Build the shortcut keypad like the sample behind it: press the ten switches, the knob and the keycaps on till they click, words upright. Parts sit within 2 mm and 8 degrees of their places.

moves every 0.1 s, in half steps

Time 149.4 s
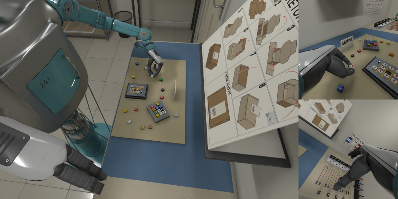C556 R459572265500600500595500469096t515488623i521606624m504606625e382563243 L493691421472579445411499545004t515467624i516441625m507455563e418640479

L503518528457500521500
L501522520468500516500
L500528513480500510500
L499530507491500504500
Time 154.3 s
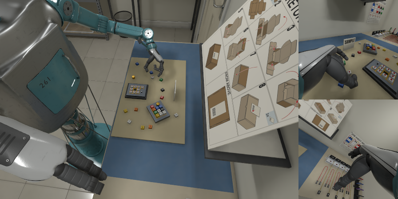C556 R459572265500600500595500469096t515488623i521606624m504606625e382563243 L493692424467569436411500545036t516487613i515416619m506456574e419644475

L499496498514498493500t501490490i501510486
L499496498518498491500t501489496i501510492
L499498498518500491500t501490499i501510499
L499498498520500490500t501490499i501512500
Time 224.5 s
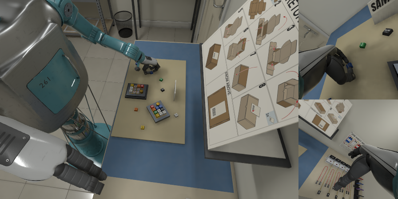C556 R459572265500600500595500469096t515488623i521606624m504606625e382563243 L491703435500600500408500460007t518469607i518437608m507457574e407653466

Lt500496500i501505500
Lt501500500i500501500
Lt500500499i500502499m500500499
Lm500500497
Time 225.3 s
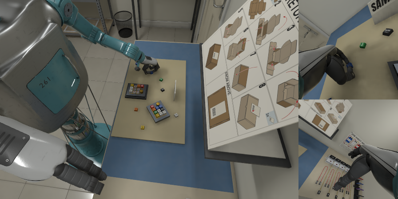C556 R459572265500600500595500469096t515488623i521606624m504606625e382563243 L491702435500600500408500460004t518468607i518440608m507457570e407653466

Lm500499498
L500500500
L500496500
L497490495500508500500
L493482486500522500500e503482525
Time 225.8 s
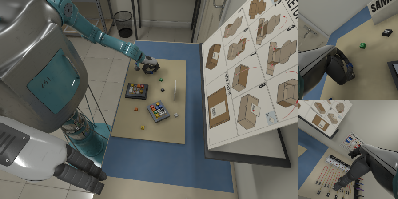C556 R459572265500600500595500469096t515488623i521606624m504606625e382563243 L491701434500600500407500462004t518468607i518440609m507456568e407653467

L488476470500542500500e505468542
L482474455500564500500e509454554
L478474446500580500500e519442560
L475476441500586500500e531434558
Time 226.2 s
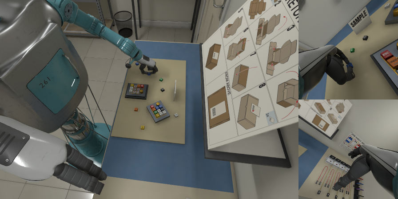C556 R459572265500600500595500469096t515488623i521606624m504606625e382563243 L487696426500600501400500503004t518468607i518440609m507456568e409644477

L474478439498588501500
L473478437498590501500
L473480437498590501500
L474484439498588501500
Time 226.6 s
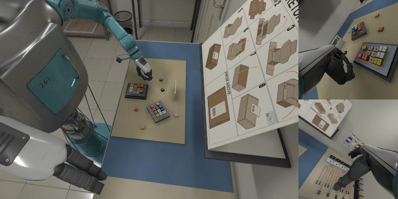C556 R459572265500600500595500469096t515488623i521606624m504606625e382563243 L481692413500600501422500563004t518468607i518440609m507456568e420630485

L476486438498588501500
L476488438498590501500
L475494441498586501500
L474502444498580501500
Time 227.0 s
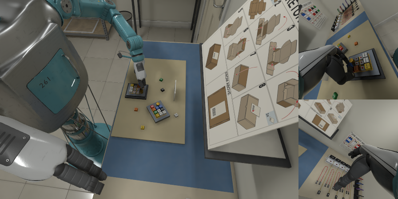C556 R459572265500600500595500469096t515488623i521606624m504606625e382563243 L476690401500600501474499597004t518468607i518440609m507456568e432628482

L479508453498564501500
L487516469498544501500
L494518483498524501500
L496510493
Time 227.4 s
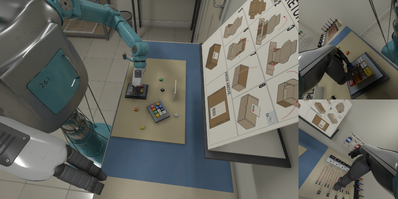C556 R459572265500600500595500469096t515488623i521606624m504606625e382563243 L473693394500600500509500600004t518468607i518440609m507456568e437633474

L499502498500502500500
hold
hold
L501502502500496500500
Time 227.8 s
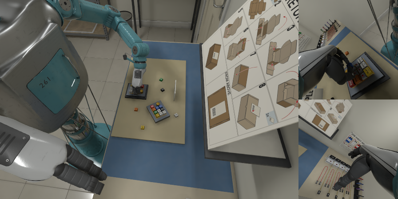C556 R459572265500600500595500469096t515488623i521606624m504606625e382563243 L472693393500600500510500600004t518468607i518440609m507456568e437633474

L500506504500494500500
L500510504
L501512502
L500508500
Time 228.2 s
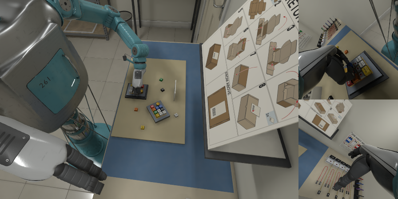C556 R459572265500600500595500469096t515488623i521606624m504606625e382563243 L473695394500600500507500600004t518468607i518440609m507456568e436634474

hold
hold
Lt500498499i500502498
L500502500t500499500i500501500
Lt500501500i500499500
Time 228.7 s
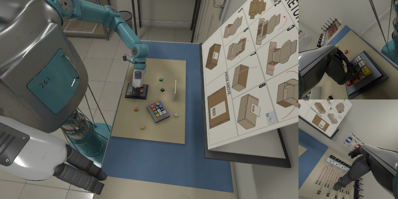C556 R459572265500600500595500469096t515488623i521606624m504606625e382563243 L472695394500600500507500600005t518468607i518440608m507456568e436634474

Lt500502500
Li500499500
L500498500i500499500
L500490500t500499500i500498500m500500503
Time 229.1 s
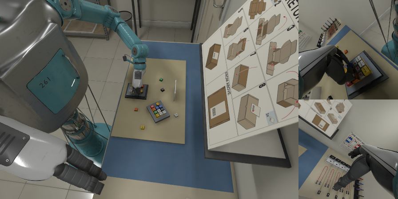C556 R459572265500600500595500469096t515488623i521606624m504606625e382563243 L472695394500600500507500600007t518469607i518439609m507456568e436634474

L500482500m500501504
L500486500m500501505
Li500500499
Lm500500502
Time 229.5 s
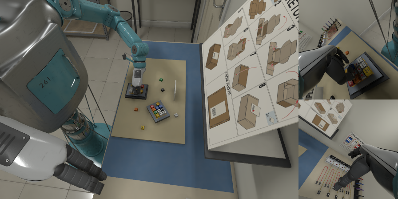C556 R459572265500600500595500469096t515488623i521606624m504606625e382563243 L472693394500600500507500600006t518468607i518438608m507457573e436633475

hold
Lt500497500i500503500m500500501
L500502500t500495500i500505500
L501502497
L501504497
